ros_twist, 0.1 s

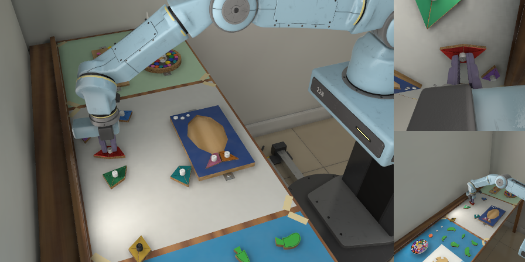R 751 -86 26, 0 1 -100, 99 -17 -1, 12. Base. Camera 774 637 690, -24 -71 -67, -94 33 -1

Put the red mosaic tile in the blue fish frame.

twist: {linear: {x: 0.000, y: 0.000, z: 0.031}, angular: {x: 0.00, y: 0.00, z: 0.00}}
gripper: {position: 0.010}
cmd_vel: {linear: {x: 0.000, y: 0.000}, angular: {z: 0.00}}
